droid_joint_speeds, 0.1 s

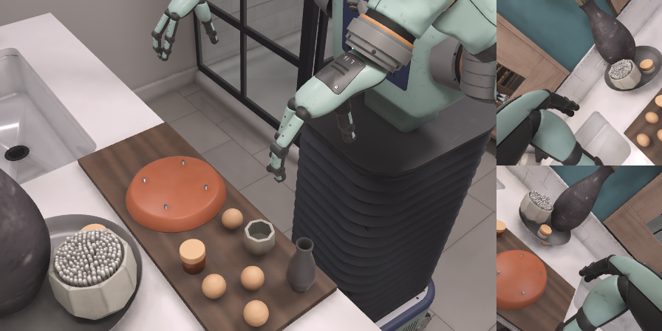R joints 120 68 -78 124 -127 101 -127, 446 -112 262, -1 0 -100, 100 0 -1, 81, tips 13 -10 103, 18 89 104, 3 90 105. L joints 100 86 -52 103 125 -110 78, 499 296 346, 0 0 -100, -100 0 0, 81, tips 13 10 103, 18 -89 104, 3 -90 105. Torso joints 227. Base. Camera 775 600 696, -39 -62 -68, -85 53 0

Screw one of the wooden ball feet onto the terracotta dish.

[0.03, -0.01, 0.01, 0.03, 0.00, 0.03, 0.02, 0.00, 0.000, 0.000, 0.000, 0.000, 0.000, 0.000, 0.000, 0.000, 0.000, 0.00, 0.05, 0.01, 0.04, 0.02, 0.01, 0.00, 0.00, 0.000, 0.000, 0.000, 0.000, 0.000, 0.000, 0.000, 0.000, 0.000, 0.000, 0.143, -0.173, 0.22]
